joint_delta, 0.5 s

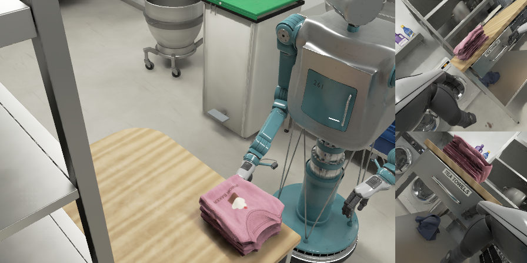R joints -2 0 -15 84 -31 -8 30, 473 -108 666, 49 10 -87, 85 17 50, 96, tips 15 -12 123, 21 105 124, 4 107 125. L joints -32 47 1 137 9 -41 34, 350 283 818, 25 -5 -97, -95 19 -26, 60, tips 15 -9 124, 21 -84 125, 4 -84 125. Torso joints 291. Base. Camera 1332 577 1848, -54 -57 -62, -73 68 0

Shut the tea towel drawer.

R512490509484496508499500t500500500i500500500m500502500 L500500500500500500500501t500499500i500500500m500500500 B500500500
